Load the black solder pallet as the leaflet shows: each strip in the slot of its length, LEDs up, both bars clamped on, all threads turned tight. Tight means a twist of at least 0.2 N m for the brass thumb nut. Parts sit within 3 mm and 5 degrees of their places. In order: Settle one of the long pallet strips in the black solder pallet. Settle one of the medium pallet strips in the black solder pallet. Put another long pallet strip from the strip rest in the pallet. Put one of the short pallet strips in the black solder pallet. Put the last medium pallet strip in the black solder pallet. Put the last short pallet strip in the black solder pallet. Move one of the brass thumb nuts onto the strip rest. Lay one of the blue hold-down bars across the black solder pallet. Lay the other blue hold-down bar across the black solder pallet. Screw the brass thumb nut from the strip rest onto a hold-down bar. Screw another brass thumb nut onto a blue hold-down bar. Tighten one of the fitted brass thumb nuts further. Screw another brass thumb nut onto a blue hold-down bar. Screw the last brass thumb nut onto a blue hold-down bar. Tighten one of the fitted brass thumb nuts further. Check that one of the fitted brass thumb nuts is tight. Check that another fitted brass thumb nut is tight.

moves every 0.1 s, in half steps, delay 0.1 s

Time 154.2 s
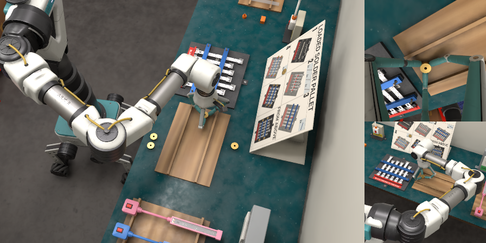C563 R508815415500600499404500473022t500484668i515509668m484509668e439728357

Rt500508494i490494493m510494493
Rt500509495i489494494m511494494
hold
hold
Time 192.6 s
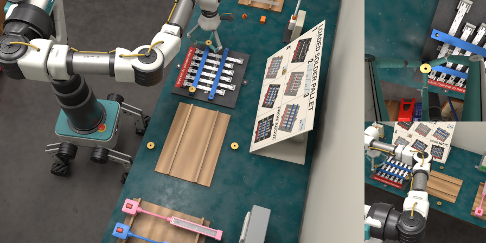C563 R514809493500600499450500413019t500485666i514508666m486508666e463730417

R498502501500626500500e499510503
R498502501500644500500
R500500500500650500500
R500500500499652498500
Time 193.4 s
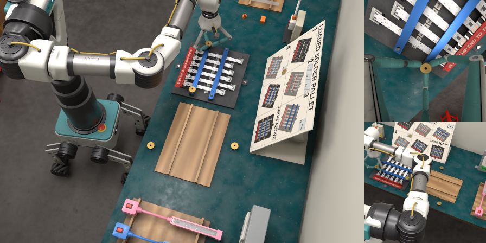C563 R514810493500600499406500534019t500485666i515508666m487508666e462734417

R497500499500654500500e496516502
R496500500499652498500
R496500500499652498500
R496500500500654500500
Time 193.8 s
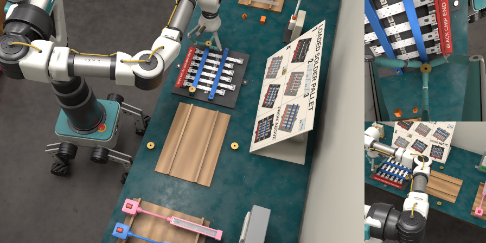C563 R514810493500600499463500593019t500485666i515508666m487508666e462736417

R496500502500654500500e497520503
R496500502500654500500
R496500502499652498500
R496500502499652498500
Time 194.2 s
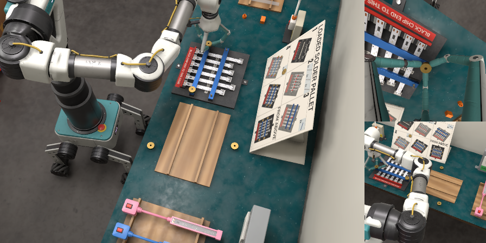C563 R514810493499600500544501590019t500485666i515509666m487508666e461739418

R497500503499654498500e492526506
R497500503499654498500
R497500503499654498500
R497500503499654498500e493526509
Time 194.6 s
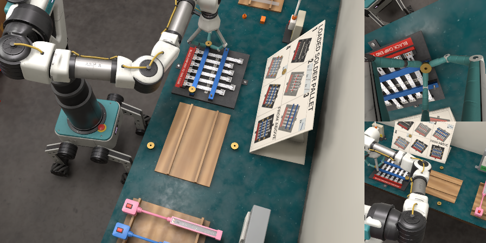C563 R514810493500600499596500527019t500485666i515508666m487508666e460743418

R497500503501654497500
R497500503501652497500
R499500503500652500500
R499500503500652500500e489530520
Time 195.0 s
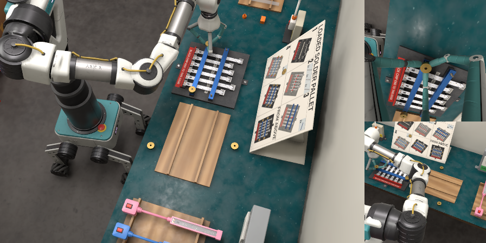C563 R514810493500600500585500447019t500485666i515508666m487508666e459748420

R499500503500654500500
R499500503499646498500
R499500503499608498500
hold
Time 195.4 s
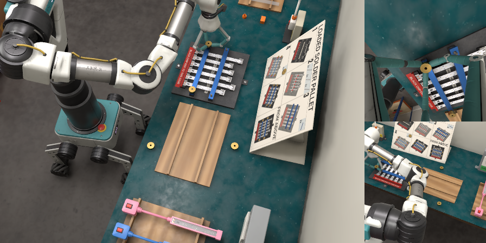C563 R514810493500600500518500402019t500485666i515508666m487508666e457753423

hold
hold
hold
hold
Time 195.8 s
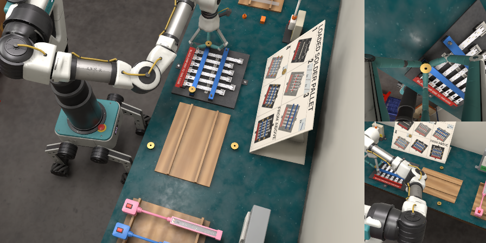C563 R514810493500600500491500400019t500485666i515508666m487508666e456755424

R498500501500496500500t500506497i490496495m508496496
R498500501500484500500t500502499i497498499m503499499e505490496
R498500501500442500500t500499500i500500501m500500501
R498500501500396500500t500499500i501500500m499501500
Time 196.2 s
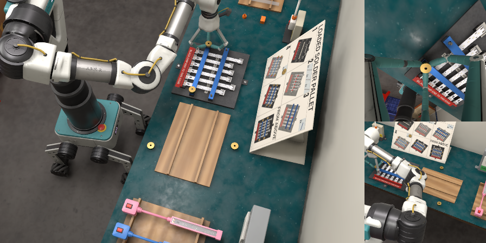C563 R514810493500600500495500400020t500484667i515509667m486508667e457755424

R499500503500362500500t500498500i501500500m499501500
R499498503500346500500t500498500i502501500m499502500e515460483
R499496503500340500500t500497500i502501500m498502500
R500496500500338500500i502501499m498502499
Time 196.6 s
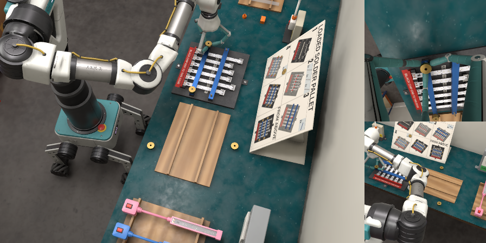C563 R514810494500600499562499422026t500481667i518510667m484510667e458751421

R500496500501336502500i500500499m499501499
R499496503501336502500t500499500m499500500
R498498501500336500500i500500501e510468494
R498498501500336500500m499500501
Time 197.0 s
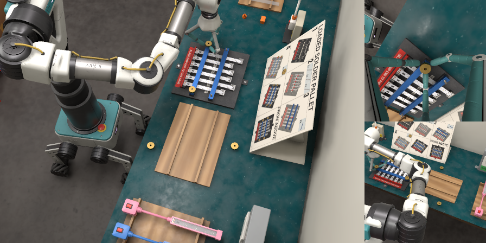C563 R514810493500600500600500500029t500479667i518510666m482511666e460746419

R498498501500336500500t500499501m499500501
R498498501500336500500
R498498501498336501500e506472500
R498498501498336501500
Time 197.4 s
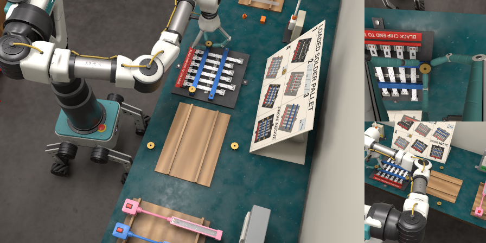C563 R514810493500600500563500578031t500478668i519511667m482511667e461741418

R499496503500336500500
R499498503500336500500
R499498503500336500500e504478500
R498498501500336500500
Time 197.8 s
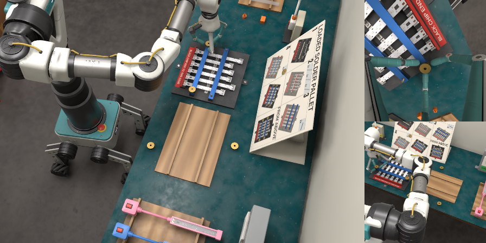C563 R514810493500600500478500598031t500478668i519511667m481511667e462738417

R498498501500336500500
R498498501500336500500
R498498501500336500500e503482503
R499498503500336500500
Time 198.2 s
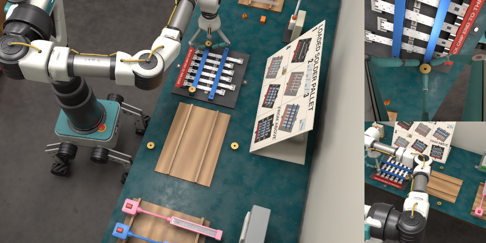C563 R514810493500600500410500544031t500478668i519511667m481511667e462735417

R499496503500336500500
R499498503499336498500
R498498501499336498500e503486501
R498498501500344500500
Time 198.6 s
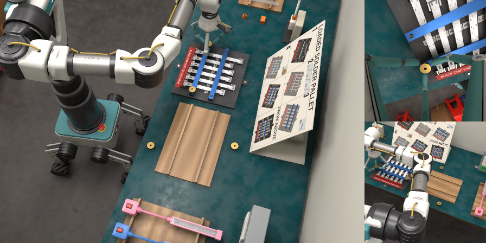C563 R514810493500600500410500457031t500478668i519511667m481511667e463732417

R498496501500386500500
hold
R499498503500472500500
hold
